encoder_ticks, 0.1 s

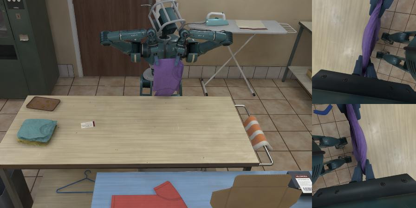R joints 132 37 -85 122 123 -85 -3, 306 -63 1141, 21 21 -96, 98 1 22, 9. L joints 135 38 -88 121 124 -83 -4, 307 65 1141, 21 -20 -96, -98 0 -22, 10. Torso joints 340. Base. Camera 2001 -166 2050, -80 5 -59, 4 100 3
3549,2475,1083,3431,3446,1085,2010,9,3579,2478,1048,3430,3459,1102,1997,10,340,0,0,2048

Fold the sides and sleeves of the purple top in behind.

3549,2475,1083,3430,3447,1084,2010,6,3579,2478,1048,3429,3461,1101,1996,7,340,0,0,2048
